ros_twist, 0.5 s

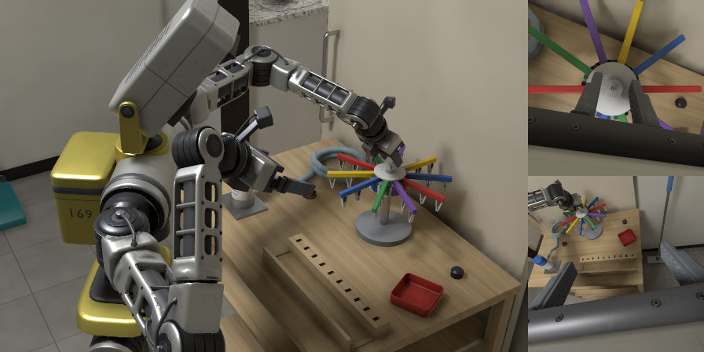R 319 -152 546, 58 60 -55, 70 -72 -5, 110. L 566 419 228, 41 40 -82, 69 -72 0, 36. Base. Camera 368 -1201 1236, -6 83 -55, 100 8 1

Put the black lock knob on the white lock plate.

right_twist: {linear: {x: 0.000, y: 0.000, z: 0.000}, angular: {x: 0.00, y: 0.00, z: 0.00}}
right_gripper: {position: 0.110}
left_twist: {linear: {x: 0.000, y: 0.000, z: 0.019}, angular: {x: 0.00, y: 0.00, z: 0.00}}
left_gripper: {position: 0.036}
cmd_vel: {linear: {x: 0.000, y: 0.000}, angular: {z: 0.000}}
